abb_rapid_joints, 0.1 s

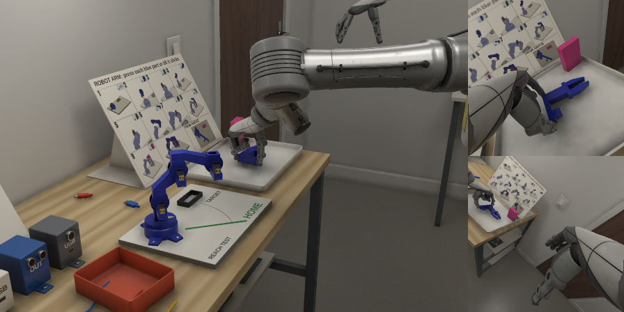R joints 64 106 -49 115 -77 59 -165, 499 -362 301, 0 0 -100, 96 29 0, 104, tips 9 -10 133, 25 112 135, 6 113 135, -11 113 131. L joints 80 54 -102 114 32 -52 108, 653 104 29, 0 -17 -98, -100 2 0, 38, tips 13 -14 134, 16 -88 135, 7 -48 68, -11 -46 61. Torso joints 705. Camera 52 1268 545, 45 -81 -36, -87 -48 0
T_ROB_R: MoveAbsJ [64.0,106.4,-49.0,115.4,-77.3,59.0,-165.5], vmax, fine, tool0;
T_ROB_R: g_MoveTo 103.7;
T_ROB_R: Set_thumb [8.8,-9.9,133.1];
T_ROB_R: Set_index [24.9,112.3,134.9];
T_ROB_R: Set_middle [6.5,112.7,135.3];
T_ROB_R: Set_ring [-11.4,113.1,131.3];
T_ROB_L: MoveAbsJ [79.5,53.6,-101.8,114.5,32.1,-52.2,107.8], vmax, fine, tool0;
T_ROB_L: g_MoveTo 38.0;
T_ROB_L: Set_thumb [12.5,-13.8,134.0];
T_ROB_L: Set_index [16.3,-87.9,135.4];
T_ROB_L: Set_middle [7.1,-48.1,68.1];
T_ROB_L: Set_ring [-11.0,-45.9,60.7];
Set_torso [705.1];

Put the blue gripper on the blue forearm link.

T_ROB_R: MoveAbsJ [63.9,106.5,-49.0,115.5,-77.3,58.9,-165.5], vmax, fine, tool0;
T_ROB_R: Set_middle [6.5,112.7,135.4];
T_ROB_L: MoveAbsJ [82.5,55.1,-101.2,116.7,35.6,-53.1,106.6], vmax, fine, tool0;
T_ROB_L: g_MoveTo 23.0;
T_ROB_L: Set_thumb [16.5,-56.8,122.0];
T_ROB_L: Set_index [21.1,-45.7,122.9];
T_ROB_L: Set_middle [7.1,-48.5,67.6];
T_ROB_L: Set_ring [-11.5,-46.3,60.3];
